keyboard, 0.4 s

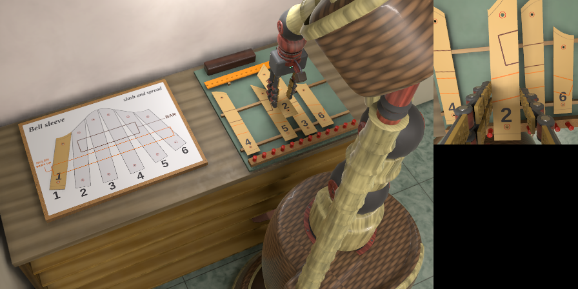R 220 1169 989, 1 100 1, 93 -1 36, 42. Base. Camera 1291, 2 82 57, 100 -3 0

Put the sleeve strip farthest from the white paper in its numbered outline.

> a92 s29 e1 x1
